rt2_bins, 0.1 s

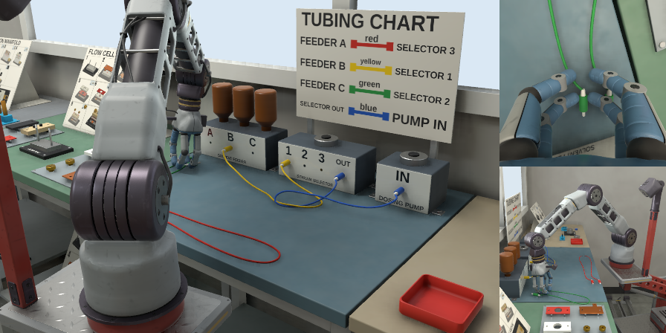R 836 295 17, -16 10 -98, 56 83 0, 16, tips 18 -16 147, 18 16 147, -18 14 145, -18 -14 145. Base. Camera -270 -540 512, 82 46 -35, 48 -88 -3

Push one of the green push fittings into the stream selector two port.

0 128 128 128 128 128 128 242 128 129 128 128 128 128 128 128 128 128 128 128 128 128 128
